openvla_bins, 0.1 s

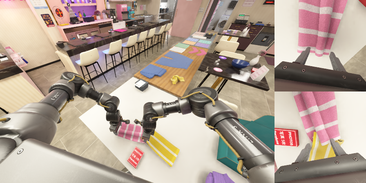R 66 320 663, 0 71 71, 29 -68 68, 66. L -147 294 715, 0 71 71, -29 68 -67, 66. Base. Head 15 45. Camera 754, 0 -71 -71

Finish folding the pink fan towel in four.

128 125 123 128 128 128 153 128 124 122 128 128 128 152 128 128 128 128 128
